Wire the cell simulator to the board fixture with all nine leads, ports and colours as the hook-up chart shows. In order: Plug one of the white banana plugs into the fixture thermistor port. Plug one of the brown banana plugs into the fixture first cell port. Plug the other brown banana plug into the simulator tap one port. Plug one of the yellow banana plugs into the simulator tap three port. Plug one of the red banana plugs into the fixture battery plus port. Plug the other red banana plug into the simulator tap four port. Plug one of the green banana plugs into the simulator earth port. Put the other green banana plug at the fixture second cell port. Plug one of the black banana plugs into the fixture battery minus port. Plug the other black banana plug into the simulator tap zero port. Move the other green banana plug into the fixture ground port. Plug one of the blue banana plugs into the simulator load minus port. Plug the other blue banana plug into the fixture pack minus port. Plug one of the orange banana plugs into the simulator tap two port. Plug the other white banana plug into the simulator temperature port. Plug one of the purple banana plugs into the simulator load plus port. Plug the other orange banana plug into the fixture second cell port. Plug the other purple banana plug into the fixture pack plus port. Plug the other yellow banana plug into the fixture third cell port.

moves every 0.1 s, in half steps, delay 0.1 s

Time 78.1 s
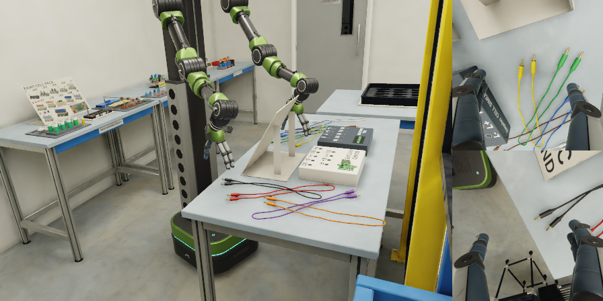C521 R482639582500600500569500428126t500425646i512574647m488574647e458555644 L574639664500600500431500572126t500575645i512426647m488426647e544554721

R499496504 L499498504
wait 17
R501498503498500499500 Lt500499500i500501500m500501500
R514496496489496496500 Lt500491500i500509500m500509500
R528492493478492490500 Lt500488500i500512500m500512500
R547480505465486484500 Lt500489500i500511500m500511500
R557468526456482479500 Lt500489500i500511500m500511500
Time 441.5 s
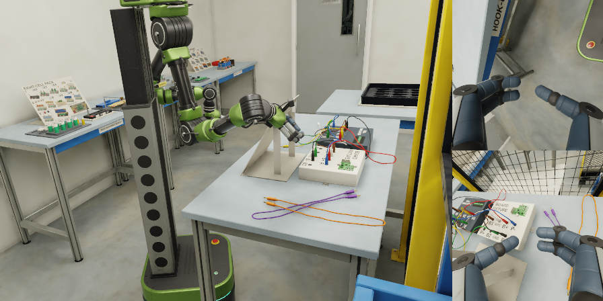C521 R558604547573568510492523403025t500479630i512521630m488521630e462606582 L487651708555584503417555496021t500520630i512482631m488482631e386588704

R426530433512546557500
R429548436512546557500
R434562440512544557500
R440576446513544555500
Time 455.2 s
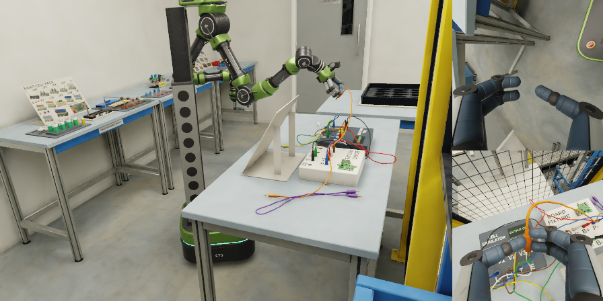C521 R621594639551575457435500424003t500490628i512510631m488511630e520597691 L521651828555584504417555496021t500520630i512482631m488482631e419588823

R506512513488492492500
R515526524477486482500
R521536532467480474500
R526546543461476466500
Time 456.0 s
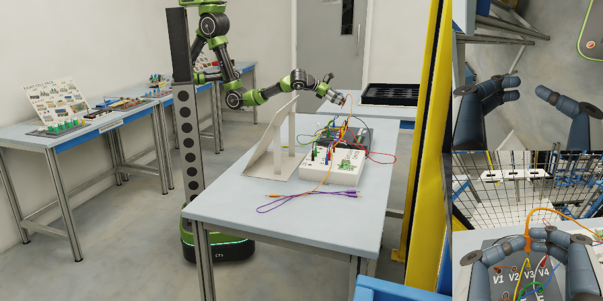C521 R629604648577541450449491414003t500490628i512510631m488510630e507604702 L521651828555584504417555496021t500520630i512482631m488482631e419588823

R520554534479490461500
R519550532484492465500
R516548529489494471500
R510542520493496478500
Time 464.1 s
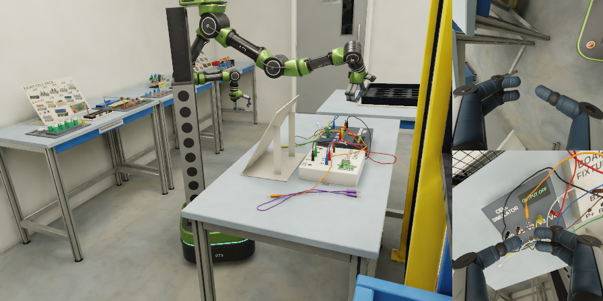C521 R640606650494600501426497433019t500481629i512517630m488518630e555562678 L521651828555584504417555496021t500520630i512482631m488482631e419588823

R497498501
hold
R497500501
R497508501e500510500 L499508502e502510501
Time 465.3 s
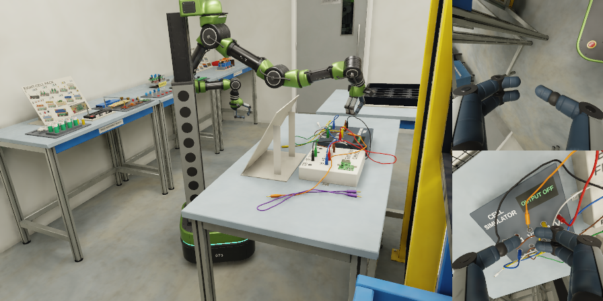C521 R640621650494600502426497433019t500481629i512517630m488518630e555575677 L521667828555584504417555496021t500520630i512482631m488482631e419601823

R497542501e502550501 L499544502e501554498
R497528501e503542499 L499530502e500546500
hold
hold
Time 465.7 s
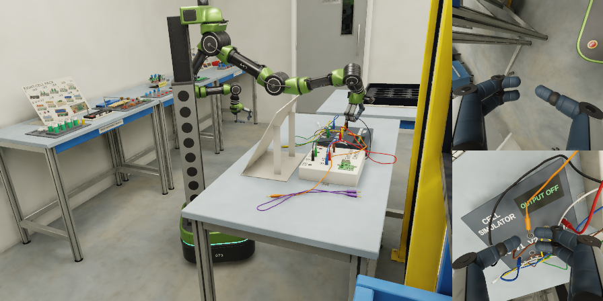C521 R640628650494600502426497433019t500481629i512517630m488518630e555584677 L521674828555583504417555496021t500520630i512482631m488482631e419610823

hold
hold
hold
R497512503
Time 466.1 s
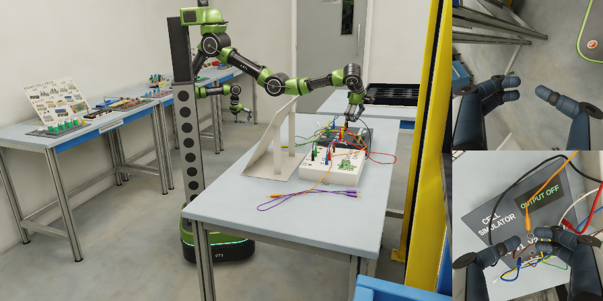C521 R640628650494600502426497433019t500481629i512517630m488518630e555585677 L521674828555584504417555496021t500520630i512482631m488482631e419611823

R497526503
R497534503
R497530503
R497518501498500499500
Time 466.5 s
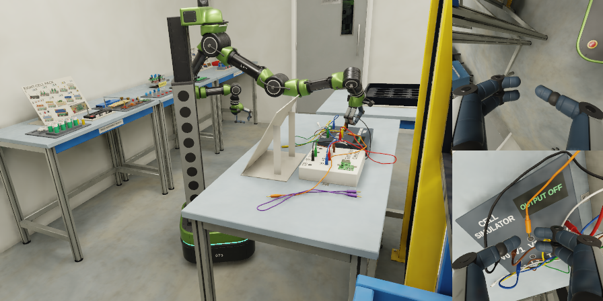C521 R640633650494600502426497433019t500481629i512517630m488518630e555585678 L521674828555584504417555496021t500520630i512482631m488482631e419611823

hold
hold
hold
R497518503
R494538504
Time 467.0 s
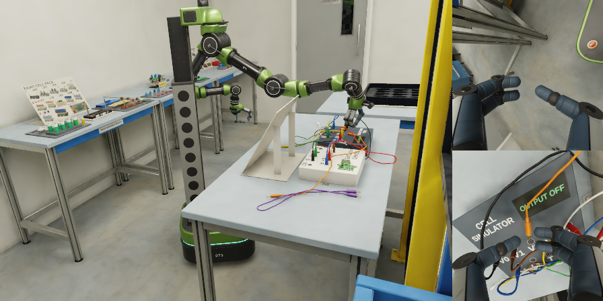C521 R640635650494600501426496433019t500481629i512517630m488518630e554586678 L521674828555584504417555496021t500520630i512482631m488482631e419611823

R494552506
R494548504
R495538503
R497530503
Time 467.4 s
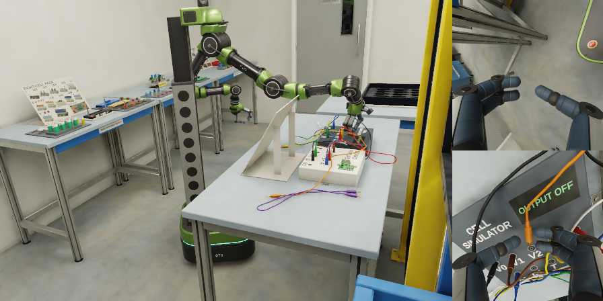C521 R640642651494600501426496433019t500481629i512517630m488518630e553588678 L521674828555584504417555496021t500520630i512482631m488482631e419611823

R497524501
R499520502
hold
hold
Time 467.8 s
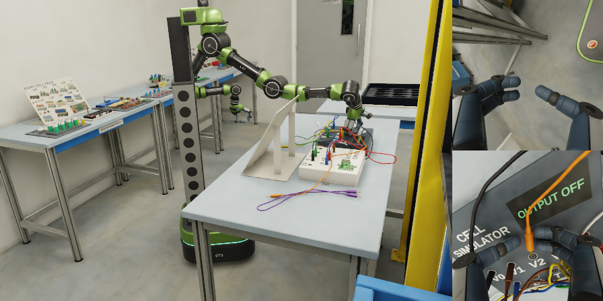C521 R640647651494600501426497433018t500482628i512517630m488518630e553588679 L521674828555584504417555496021t500520630i512482631m488482631e419611823

R496508501t500498502
Rt500498503
hold
Rt500501503i500496501m500496501
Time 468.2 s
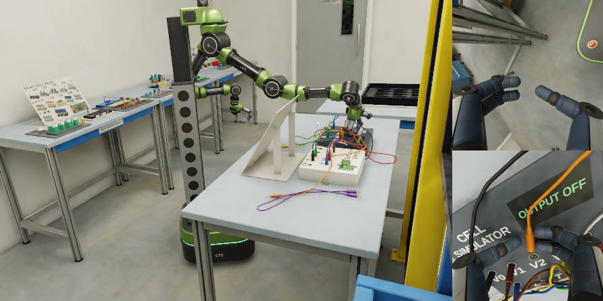C521 R640647651495600501426497433017t500483627i512517630m488518630e553588679 L521674828555584503417555495021t500520630i512482631m488482631e419611823

Rt500503502i500495500
Ri500495500m500495500
Rt500504501i500495500m500494500
Rt500503501i500495500m500494500
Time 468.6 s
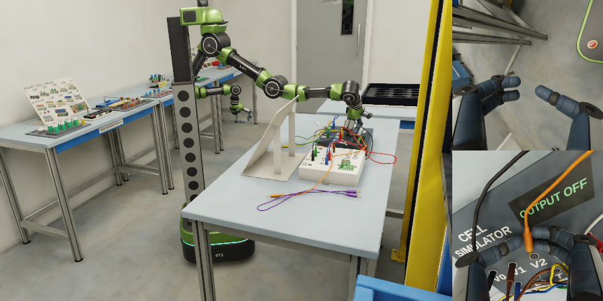C521 R640647651495600501426497433011t500486628i512513631m488514631e553588679 L521674828555584503417555495021t500520630i512482631m488482631e419611823

Rt500498502i500499500m500498500
Rt500502499i500497498m500497498
Rt500506497i500495497m500495496
Rt500509496i500493496m500493496
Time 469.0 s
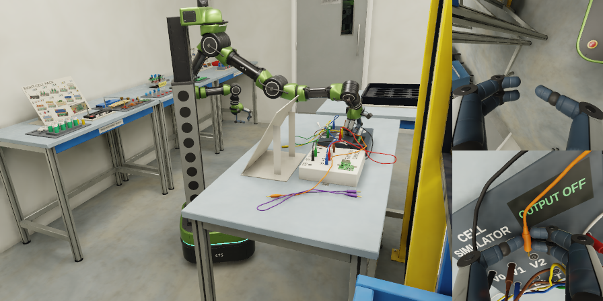C521 R640647651495600501426497433008t500486628i512511631m488511631e553588679 L521674828555583503417555495021t500520630i512482631m488482631e419611823

hold
hold
R496494499
R496478499
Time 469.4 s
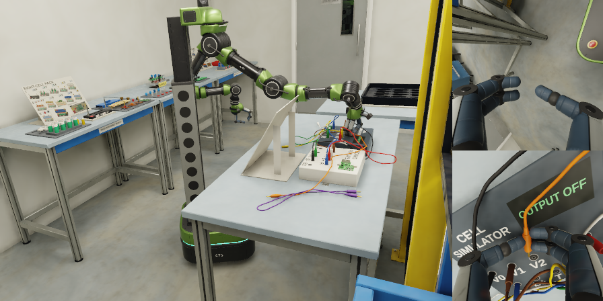C521 R640647651495600501426497433005t500488627i512511630m488511630e553588679 L521674828555584503417555495021t500520630i512482631m488482631e419611823

R498462499
R500448500
R502440501499496496500
R504432501496490488500
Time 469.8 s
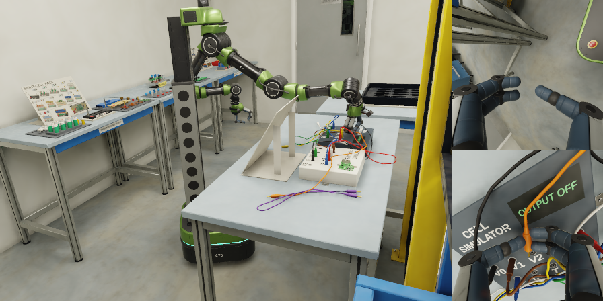C521 R640642651494600501426496433005t500488628i512511630m488511631e553588678 L521674828555584504417555496021t500520630i512482631m488482631e419611823

R505418504490478473500
R502410507484468461500
R496418511477462450500
R493434515473462442500
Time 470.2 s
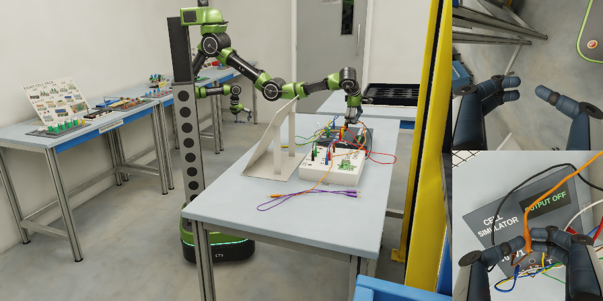C521 R641629651507600496433502426005t500488628i512511630m488511631e551592679 L521674828555584504417555496021t500520630i512482631m488482631e419611823

R492460516468466438500
R497482516465472435500
R497500516463478435500
R495510513461482434500
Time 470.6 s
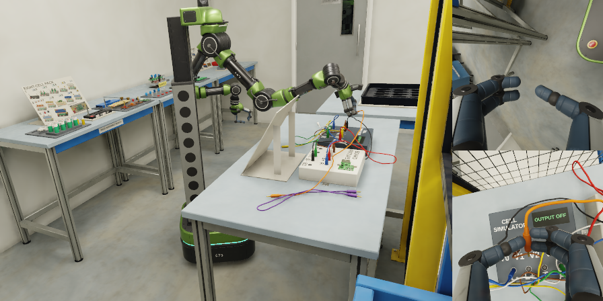C521 R642621653543589484452508413005t500489628i512511630m488511631e539606684 L521674828555584504417555496021t500520630i512482631m488482631e419611823

R491512514459488433500
R485514512457494433500
R479512512455502434500
R473508512455508434500
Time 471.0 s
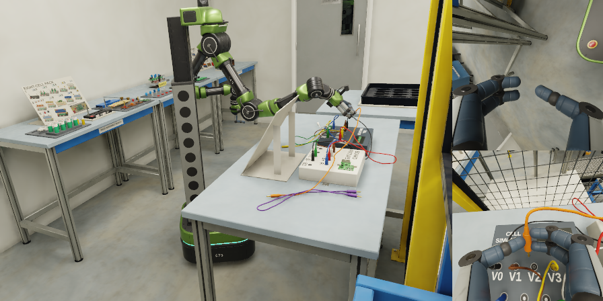C521 R642622655575560472462503407005t500489628i512511630m488511631e523619693 L521674828555584504417555496021t500520630i512482631m488482631e419611823

R470504513456514437500
R468502512461516440500
R473508512471516454500
R480516508481514468500
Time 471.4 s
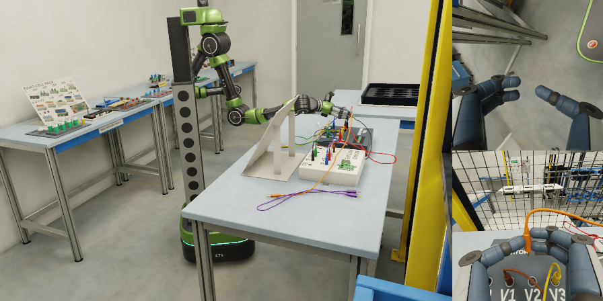C521 R638622656588519457457495410005t500489628i512511630m488511631e506627704 L521674828555584504417555496021t500520630i512482631m488482631e419611823

R487528506489510483500
R490538503
R493538502
R493534502
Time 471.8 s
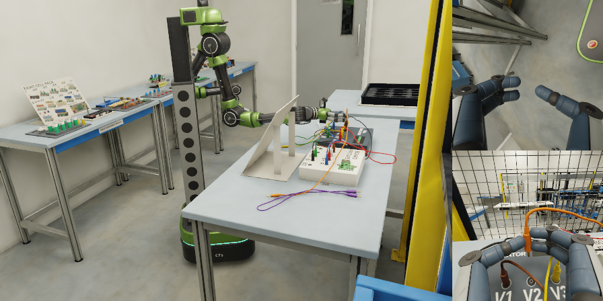C521 R635625657586503450450494414005t500489628i512511630m488511631e500629707 L521674828555584504417555496021t500520630i512482631m488482631e419611823

R495522503
hold
hold
hold
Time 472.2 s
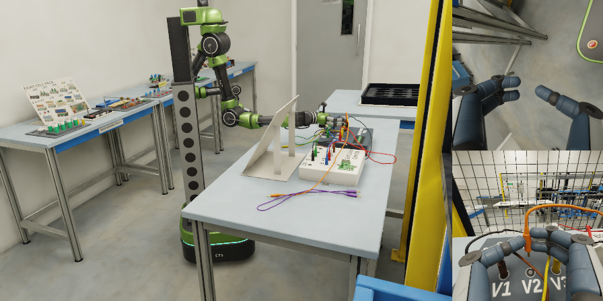C521 R634630657586503450450494414005t500489628i512511630m488511631e499629708 L521674828555584503417555496021t500520630i512482631m488482631e419611823

hold
hold
hold
R500498500
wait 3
R494510498503500497500
R491520497508500496500
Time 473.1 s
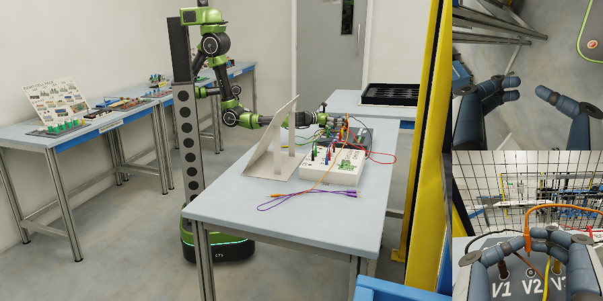C521 R635630657586503450450494414005t500489628i512511630m488511631e500629707 L521674828555584504417555496021t500520630i512482631m488482631e419611823

R491528497
R492526499
R493522502
R492518504
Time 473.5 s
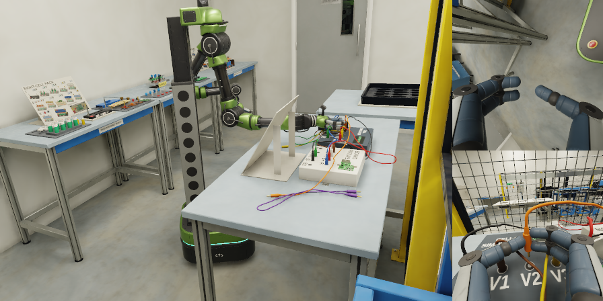C521 R634634657587503450450497413005t500489628i512511630m488511631e499629708 L521674828555584503417555496021t500520630i512482631m488482631e419611823

R493514502
R495510503
R497510501
R499510502
